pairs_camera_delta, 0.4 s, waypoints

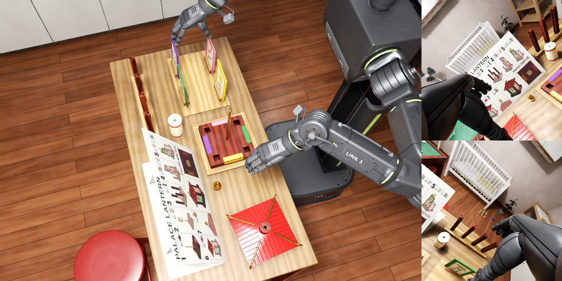R -54 -304 1137, -1 43 90, -98 19 -10, 81, tips 13 -10 103, 18 89 104, 3 90 105, -11 90 102, -24 88 86. L 151 53 1053, -1 43 90, 98 -19 10, 81, tips 13 10 103, 18 -89 104, 3 -90 105, -11 -90 102, -24 -88 86. Base. Camera 1296, 1 -44 -90

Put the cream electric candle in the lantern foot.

R: position x=+4 y=-4 z=-1 rotation rx=-0.1 ry=-0.1 rz=+0.1 | L: position x=+4 y=-4 z=-1 rotation rx=-0.1 ry=-0.1 rz=+0.1 | base forward=+24 left=+44 turn_left=+3.8
